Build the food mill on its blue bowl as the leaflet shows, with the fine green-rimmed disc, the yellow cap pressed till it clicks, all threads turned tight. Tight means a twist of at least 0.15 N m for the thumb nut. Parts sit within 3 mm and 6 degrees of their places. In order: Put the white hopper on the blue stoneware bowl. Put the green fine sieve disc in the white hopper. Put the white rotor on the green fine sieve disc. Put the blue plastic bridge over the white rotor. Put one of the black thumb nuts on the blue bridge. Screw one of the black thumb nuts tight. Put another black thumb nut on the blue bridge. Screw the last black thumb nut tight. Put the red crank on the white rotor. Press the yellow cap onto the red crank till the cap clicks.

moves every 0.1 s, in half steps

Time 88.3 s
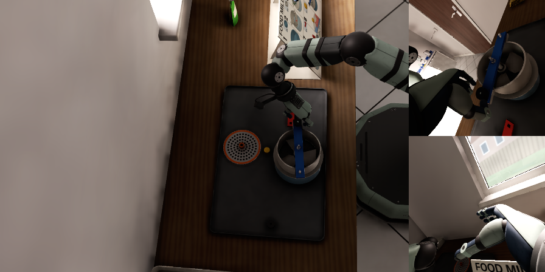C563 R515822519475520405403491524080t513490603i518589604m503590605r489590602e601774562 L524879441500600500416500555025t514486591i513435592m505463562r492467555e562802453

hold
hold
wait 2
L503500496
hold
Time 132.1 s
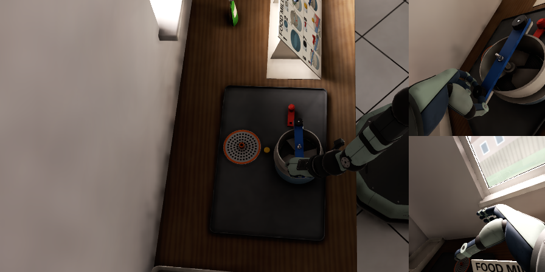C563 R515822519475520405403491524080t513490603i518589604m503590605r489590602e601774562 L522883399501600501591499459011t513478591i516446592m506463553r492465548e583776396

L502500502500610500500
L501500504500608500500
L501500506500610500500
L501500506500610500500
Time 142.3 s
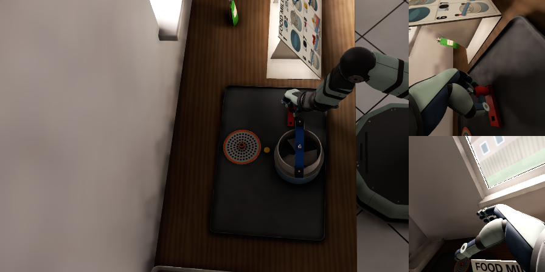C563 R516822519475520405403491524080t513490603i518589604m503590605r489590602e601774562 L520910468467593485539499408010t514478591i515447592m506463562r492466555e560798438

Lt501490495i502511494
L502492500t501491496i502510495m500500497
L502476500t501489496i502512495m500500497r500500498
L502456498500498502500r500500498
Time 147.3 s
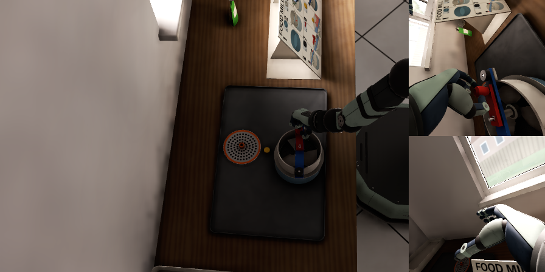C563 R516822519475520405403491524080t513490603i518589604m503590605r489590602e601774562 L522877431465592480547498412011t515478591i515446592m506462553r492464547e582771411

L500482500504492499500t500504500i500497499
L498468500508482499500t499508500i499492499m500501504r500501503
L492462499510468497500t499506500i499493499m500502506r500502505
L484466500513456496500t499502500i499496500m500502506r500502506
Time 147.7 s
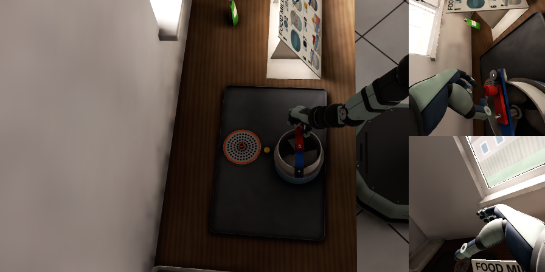C563 R516822519475520405403491524080t513490603i518589604m503590605r489590602e601774562 L521871431471593480562502422021t514485591i514439591m506463557r492465550e586768413

L476472501517446494500t500498500m499500505r500501505
L470480498517440492500m499500504r500500504
L468486498515436492500
L468492498513434494500m500500502
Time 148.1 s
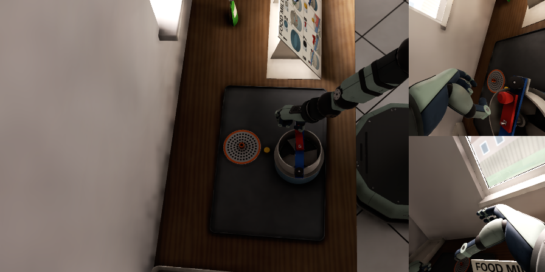C563 R516822519475520405403491524080t513490603i518589604m503590605r489590602e601774562 L515867431485597481590505457018t514482591i514439592m505464562r492466555e587766422

L466494499509432493500
L466498499507430491500
L466502499505430493500
L466504499503430492500
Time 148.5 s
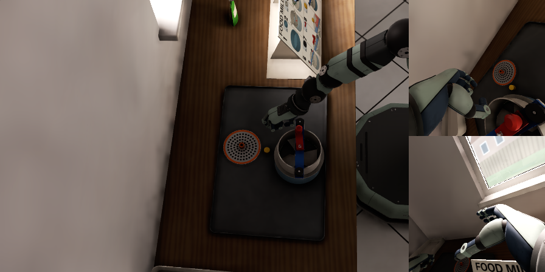C563 R516822519475520405403491524080t513490603i518589604m503590605r489590602e601774562 L508867431501598482600500507018t514482591i514439592m505464562r492466555e584769436

L466510497499432492500
L468516498495432491500
L470528498493432491500
L474544498491434493500
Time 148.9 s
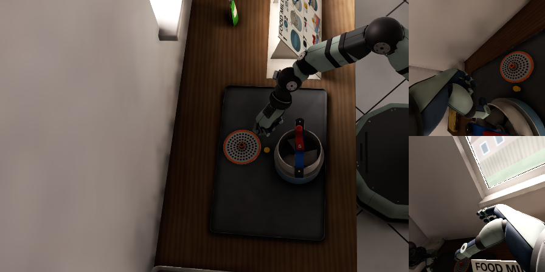C563 R516822519475520405403491524080t513490603i518589604m503590605r489590602e601774562 L501872431518597484583494555018t514482591i514439592m505464562r492466555e575780447

L484572500489442492500e433604533
L492596499489448492500e434622523
L498608498489454492500
L500608498489460494500
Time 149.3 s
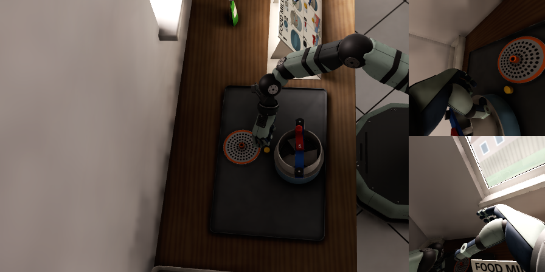C563 R515822519475520405403491524080t513490603i518589604m503590605r489590602e601774562 L499893430530594485556496583018t514482591i514439592m505464562r492466555e562804453

L502596500491466495500
L502576500492472497500
L502558500492480497500
L502538498494486497500
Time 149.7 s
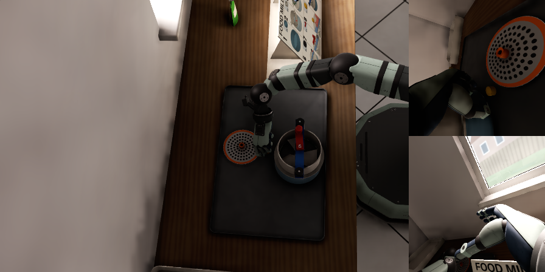C563 R516822519475520405403491524080t513490603i518589604m503590605r489590602e601774562 L499908431536592485539500592018t514482591i514439592m505464562r492466555e558831456

L502518498
L502504498
hold
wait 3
L505498497
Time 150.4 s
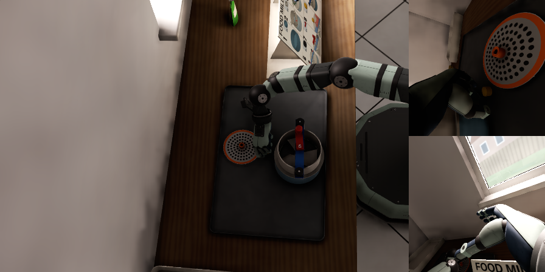C563 R516822519475520405403491524080t513490603i518589604m503590605r489590602e601774562 L499910431536592485538500593018t514482591i514439592m505464562r492466555e559837456

hold
L505498497
hold
hold
L505504497
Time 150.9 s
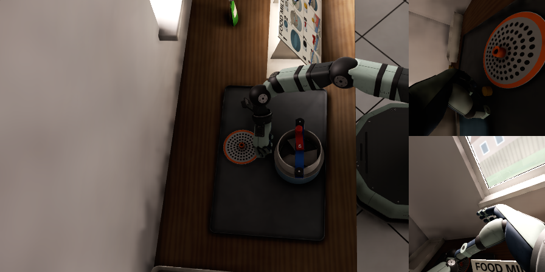C563 R516822519475520405403491524080t513490603i518589604m503590605r489590602e601774562 L499909431536592485538500593018t514482591i514439592m505464562r492466555e559836456

L505512495
L505518495
L505520497
L504516499
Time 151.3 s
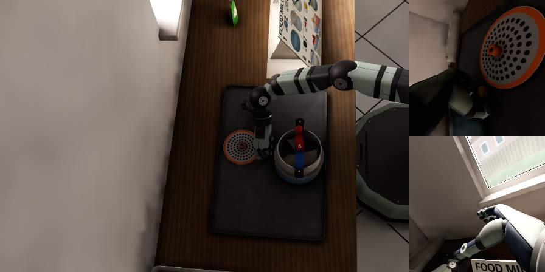C563 R516822519475520405403491524080t513490603i518589604m503590605r489590602e601774562 L500913430536592485538500593018t514482591i514439592m505464562r492466555e559839455

L504512499
hold
hold
hold
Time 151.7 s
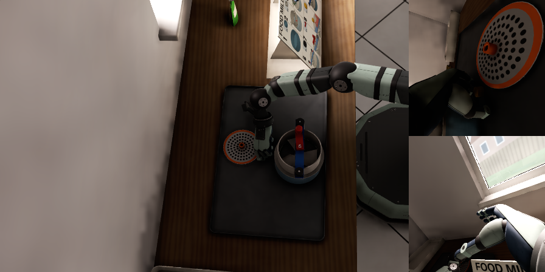C563 R516822519475520405403491524080t513490603i518589604m503590605r489590602e601774562 L500915430536592485538500593018t514482591i514439592m505464562r492466555e559841455

Lt500497500i500504500
Lt501495500i501505500
Li501505500
Li500505500
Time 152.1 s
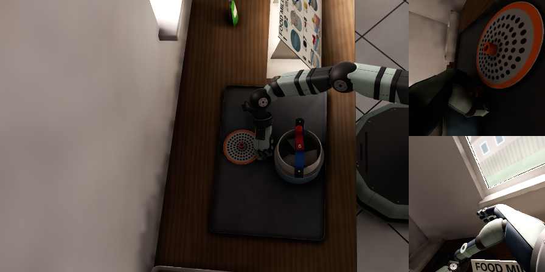C563 R516822519475520405403491524080t513490603i518589604m503590605r489590602e601774562 L500915430536592485538500593012t515478591i515444592m505464562r492466555e559841455

Li501505500
Lt500498500i501505500
Lt500498500i501505500
Lt499499498i500503498
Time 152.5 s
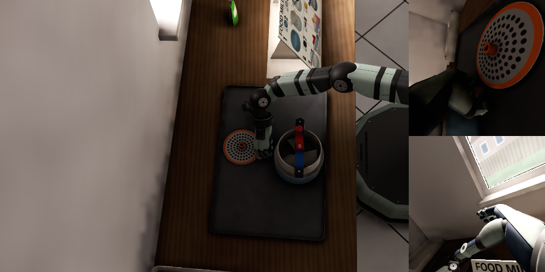C563 R516822519475520405403491524080t513490603i518589604m503590605r489590602e601774562 L500915430536592485538500593009t515477591i515448592m505464562r492466555e559841455

Lt500492496i501508495m500500498r500500498
Lt501485493i502513492m500500497
L503490496502502502500t502484493i503514492r500500498
L503476496502506502500t502483492i503515492m500500497r500500498
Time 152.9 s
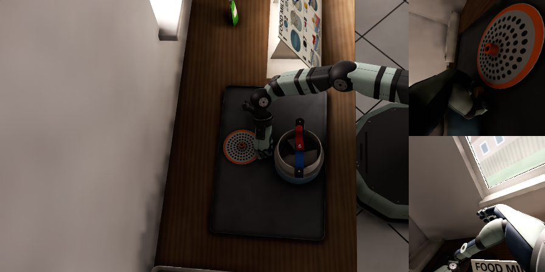C563 R516822519475520405403491524080t513490603i518589604m503590605r489590602e601774562 L499914430535592485539500592007t514476590i515449591m505464559r492466553e559840455

L505456497504512503500m500500497r500500498
L506442497504518503500i503516491r500500498
L507424495505524505500m500500497r500500498
L509412493507530505500
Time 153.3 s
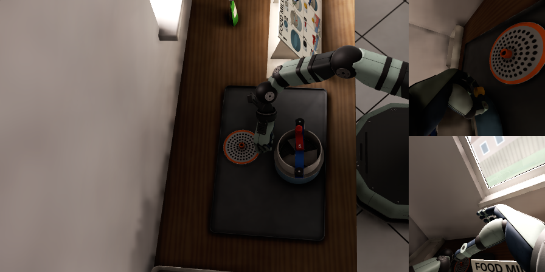C563 R516822519475520405403491524080t513490603i518589604m503590605r489590602e601774562 L500900430530594484552498585007t514476591i516449592m505463556r492466551e558820455

L511402493507538505500m500500498r500500498
L515400492507546505500m500500498r500500498
L522406489507554507500
L528418486507558507500
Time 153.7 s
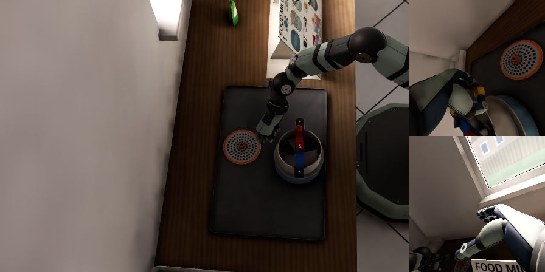C563 R516822519475519405403491524080t513490603i518589604m503590605r489590602e601774562 L503880429519596479580498560007t514475591i516449592m505463554r492466549e567791448

L532434484505562507500t503484491m500499499r500499499
L535452483503562506500
L539466481501562504500
L541480479497562504500
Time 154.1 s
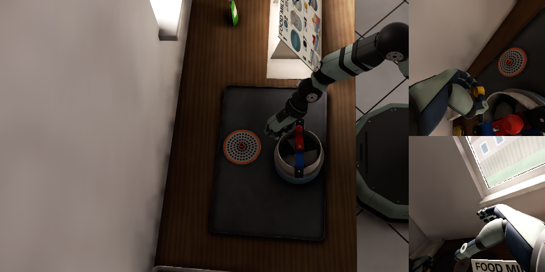C563 R516822519475520405403491524080t513490603i518589604m503590605r489590602e601774562 L509871425503597475598501518007t515475591i516449592m505462553r492465548e579773437

L541492477495562503500r500499499
L543498478494564503500
L543504480492564503500
L541506479488560502500
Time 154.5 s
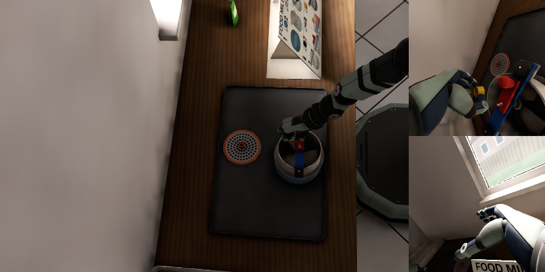C563 R516822519475520405403491524080t513490603i518589604m503590605r489590602e601774562 L518871421488595472596503471007t515475591i516449592m505462553r492464547e586767422

L535510481488554502500
L528514486488548502500
L521518491490536501500
L513520494492522499500
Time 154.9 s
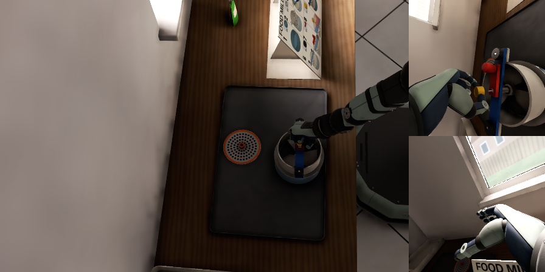C563 R516822519475520405403491524080t513490603i518589604m503590605r489590602e601774562 L523874418478593470582501443007t515475591i516449592m505462553r492464547e588768409

L507518495494512499500
L504508499498506500500
hold
L502498500
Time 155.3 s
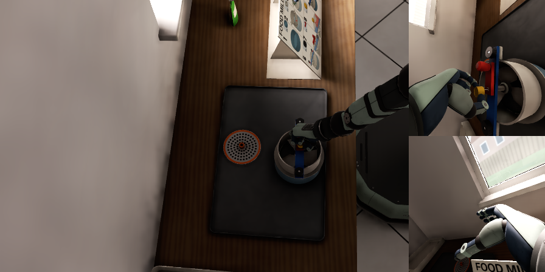C563 R516822519475520405403491524080t513490603i518589604m503590605r489590602e601774562 L523876418477592469580500440007t515475591i516449592m505462553r492464547e586769407

hold
hold
L500500502
L499500504
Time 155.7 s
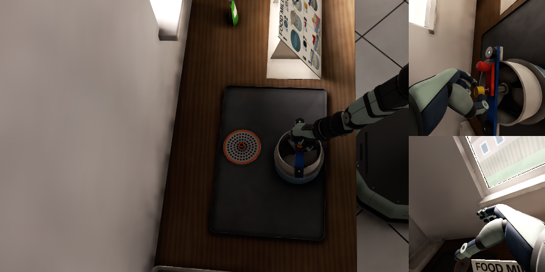C563 R516822519475520405403491524080t513490603i518589604m503590605r489590602e601774562 L523876418477592469580500440007t515475591i516449592m505462553r492464547e586769408

L499500504
L500502502
L502506500
L502510498
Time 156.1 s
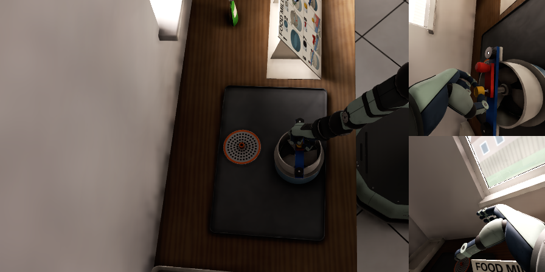C563 R516822519475520405403491524080t513490603i518589604m503590605r489590602e601774562 L522877419477592469580500440007t515475591i516449592m505462553r492464547e585770408

L502512500
L502510500
L502510500
L502508500t503484491
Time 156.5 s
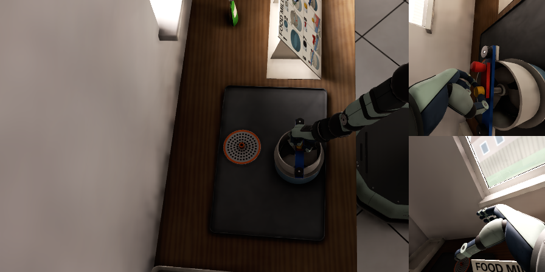C563 R516822519475520405403491524080t513490603i518589604m503590605r489590602e601774562 L522880419477592469580500440007t515475591i516449592m505462553r492464547e583771408

L502504500
L502498498
hold
hold
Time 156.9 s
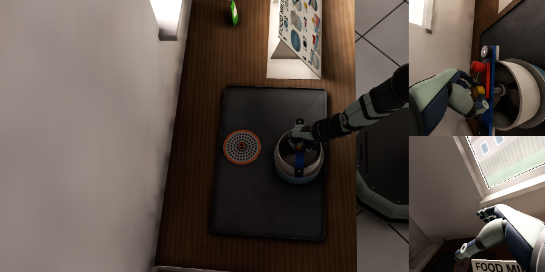C563 R516822519475520405403491524080t513490603i518589604m503590605r489590602e601774562 L522879419477592469580500440007t516475591i516449592m505462553r492464547e583771408

L502500500
hold
hold
hold
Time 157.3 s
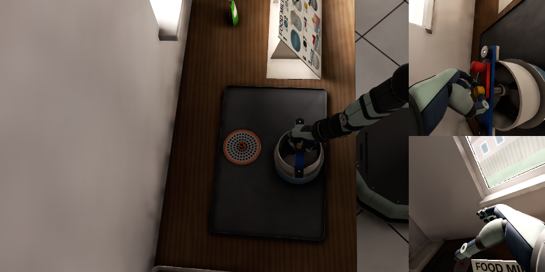C563 R516822519475520405403491524080t513490603i518589604m503590605r489590602e601774562 L522879419477592469580500440007t516475591i516449592m505462553r492464547e583771408

L502502498
L502504498
L502506498
L502508500
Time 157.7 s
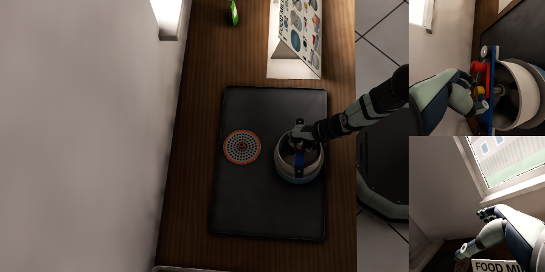C563 R516822519475520405403491524080t513490603i518589604m503590605r489590602e601774562 L522880419476592469580500440007t515475590i516448592m505462553r492464547e583772408

L502510500
L502512498
L504514499
L504516499
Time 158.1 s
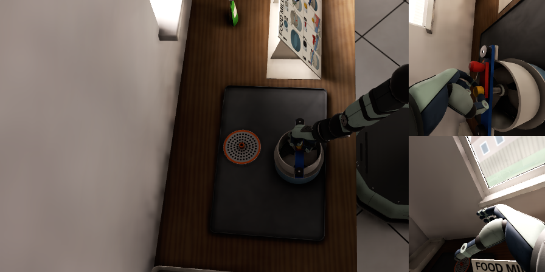C563 R516822519475520405403491524080t513490603i518589604m503590605r489590602e600774562 L522880419476592469580501440007t515475590i516448592m505462553r492464547e582772407

L502516498
L500500498500500500500
L502500498t504484493
hold
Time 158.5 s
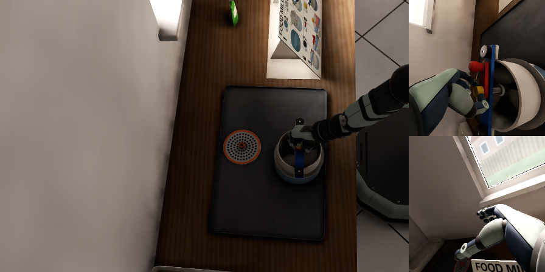C563 R515822519475520405403491524080t513490603i518589604m503590605r489590602e600774562 L522880419476592469580501440007t516475590i516449592m505462553r492464547e582772407

hold
hold
hold
L502500500
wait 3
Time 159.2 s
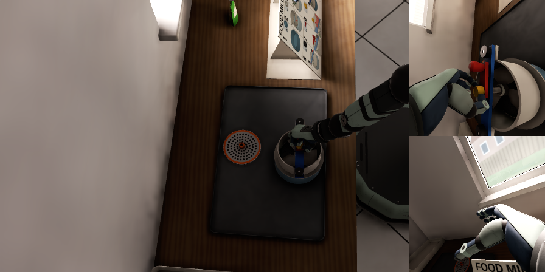C563 R516822519475520405403491524080t513490603i518589604m503590605r489590602e601774562 L522880419476592469580501440007t516475590i516449592m505462553r492464547e582772407

Lt503486494i502514492
Lt501494498i500506497
L504502499500500498500t500501500i501500500
Li501499500
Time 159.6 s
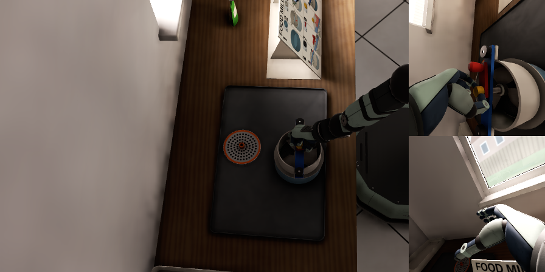C563 R516822519475520405403491524080t513490603i518589604m503590605r489590602e601774562 L522880419476592469580500440008t516476590i515448592m505462553r492464547e582772407

Lt500501500
L502498498t500501500i501499500
L506484497t499503500i500498500
L513466494t499507501i500492500m500500502r500501502
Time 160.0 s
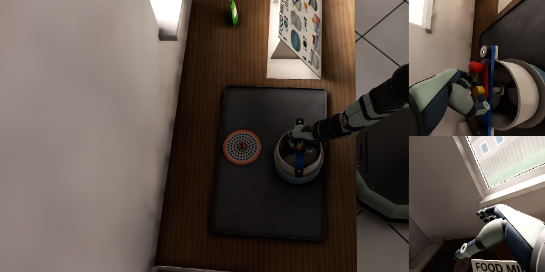C563 R515822519475520405403491524080t513490603i518589604m503590605r489590602e601774562 L523879418477592469580500440011t516477590i516446592m505462553r492464547e583771407

L526448489t498509501i499488500m500500505r500501504
L541438483t498506500i498490499m500501506r500502505
L547440480t499502499i498496499m500501506r500502505
L547446480t499499499i498501499m500500504r500501504e571466514
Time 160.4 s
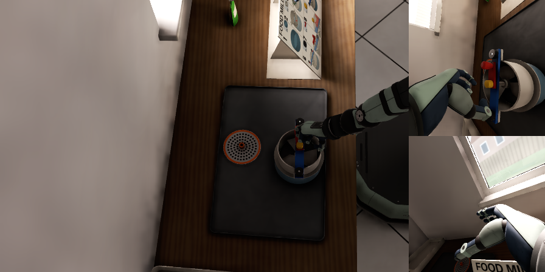C563 R516822519475520405403491524080t513490603i518589604m503590605r489590602e601774562 L530867415476592469580500440023t514485591i514435591m505463559r492466552e598763406

L545452480i499502500m500500503r500500503e549466582
L545450480498498500500m500500502r500500502e532472636
L545448484e521486638
L538456487e515498595
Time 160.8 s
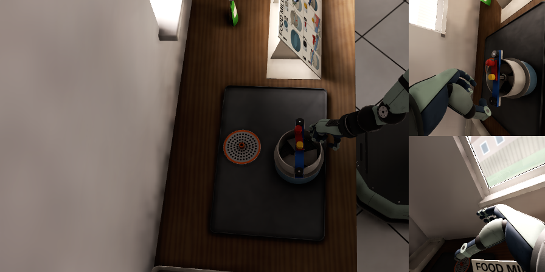C563 R516822519475520405403491524080t513490603i518589604m503590605r489590602e600774562 L539857411477592468580499440021t514484590i514437591m505464562r492466555e607758428

L528468488502500502500e508504556
L516484490e502504527
hold
L502500498
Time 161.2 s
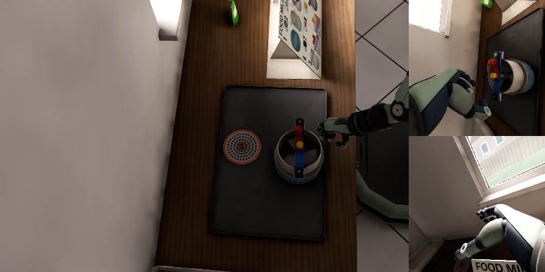C563 R516822519475520405403491524080t513490603i518589604m503590605r489590602e601774562 L543853410476592469580501440021t514484590i514437591m505464562r492466555e609758435

hold
hold
hold
L502500500
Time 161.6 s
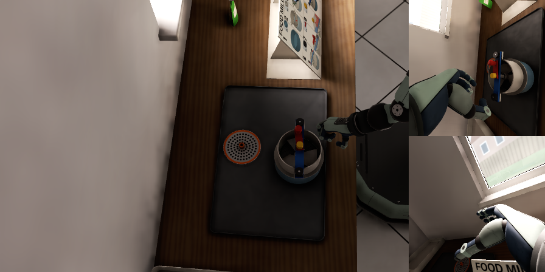C563 R516822519475520405403491524080t513490603i518589604m503590605r489590602e601774562 L543853410476592469580500440021t514484590i514437591m505464562r492466555e609758435

L502502500
hold
hold
hold
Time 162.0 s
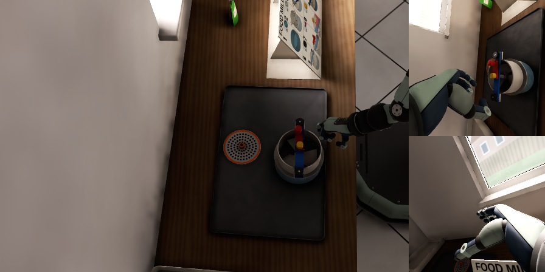C563 R516822519475520405403491524080t513490603i518589604m503590605r489590602e601774562 L543853410476592469580500440021t514484590i514437591m505464562r492466555e609758435

hold
hold
hold
hold
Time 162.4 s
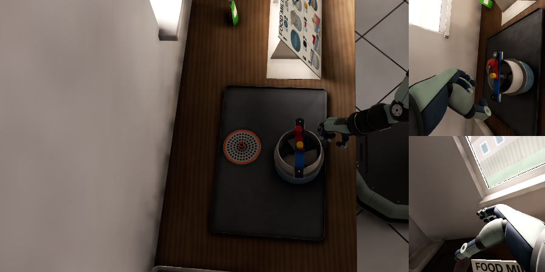C563 R516822519475520405403491524080t513490603i518589604m503590605r489590602e601774562 L543853410476592469580500440021t514484590i514437591m505464562r492466555e609758435

hold
